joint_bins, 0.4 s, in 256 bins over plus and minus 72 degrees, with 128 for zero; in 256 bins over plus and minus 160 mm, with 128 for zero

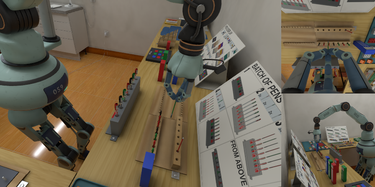R joints 7 39 74 1 60 113, 591 -71 973, 1 0 -100, -51 -86 0, 0, tips 0 -8 147, 7 4 147, -7 4 147. Torso joints 287. Base. Camera 548 -459 1270, -15 77 -62, 97 24 6

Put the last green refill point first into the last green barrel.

120 106 153 127 124 137 0 128 128 128 128 128 128 128 128 128 128 128 128 128
